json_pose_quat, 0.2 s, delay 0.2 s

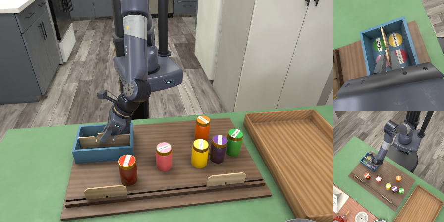R 431 -267 69, -16 -55 -82, -96 28 0, 17. Base. Camera 1136 -314 662, -75 31 -58, 38 93 0
{"arm": {"position": [0.431, -0.267, 0.069], "rotation": [0.244, 0.573, -0.762, 0.181], "gripper": 0.017}, "base": [0.000, 0.000, 0.000]}

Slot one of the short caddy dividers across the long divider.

{"arm": {"rotation": [0.244, 0.573, -0.761, 0.182], "gripper": 0.028}}
